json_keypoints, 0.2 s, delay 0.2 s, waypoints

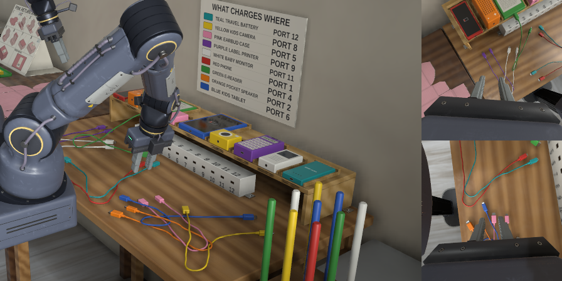R 357 -152 112, 3 37 -93, 100 -6 0, 30. L 450 438 262, 28 -20 -94, -58 -81 0, 30. Base. Camera -403 -1260 696, 62 70 -35, 76 -65 5
{"right": {"points": [353.7, -196.6, 223.7, 332.1, -150.5, 112.2, 381.5, -153.7, 112.3]}, "left": {"points": [416.2, 461.7, 374.5, 435.3, 417.1, 261.8, 464.6, 458.2, 261.9]}, "base": [0.0, 0.0, 0.000]}

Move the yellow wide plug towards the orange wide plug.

{"right": {"points": [369.3, -251.0, 223.3, 357.7, -200.7, 112.2, 405.6, -213.6, 112.4]}, "left": {"points": [416.4, 461.7, 373.9, 435.5, 417.3, 261.2, 464.8, 458.3, 261.3]}}
